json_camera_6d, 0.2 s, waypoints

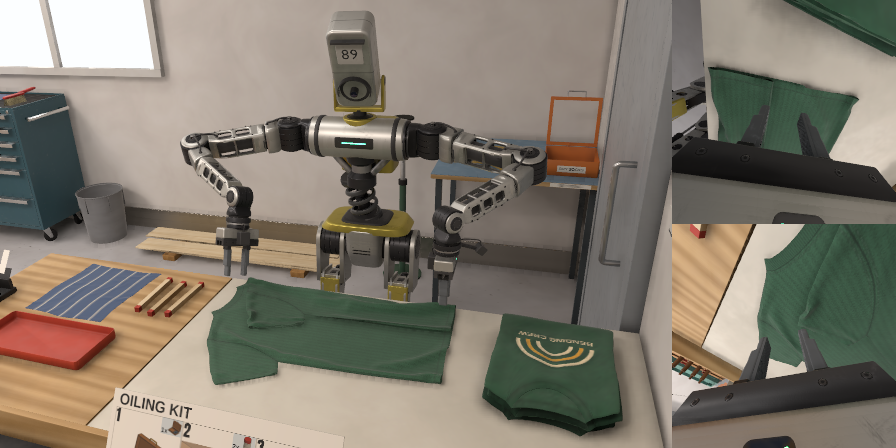R -281 133 1662, -6 100 3, 79 3 61, 40. L 279 186 1530, 2 94 34, -29 33 -90, 40. Base. Camera 1729, -4 -91 -40
{"right": {"position": [-0.281, 0.133, 1.662], "rotation": [-0.611, -0.057, 0.789, 0.789, 0.030, 0.613], "gripper": 0.040}, "left": {"position": [0.279, 0.186, 1.530], "rotation": [0.956, 0.085, -0.279, -0.292, 0.334, -0.896], "gripper": 0.040}, "base": [0.000, 0.000, 0.000]}

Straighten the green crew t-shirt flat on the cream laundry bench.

{"right": {"position": [-0.284, 0.145, 1.633], "rotation": [-0.505, -0.013, 0.863, 0.859, 0.086, 0.504], "gripper": 0.040}, "left": {"position": [0.273, 0.194, 1.511], "rotation": [0.959, 0.079, -0.273, -0.283, 0.346, -0.894], "gripper": 0.041}, "base": [0.000, 0.000, 0.000]}
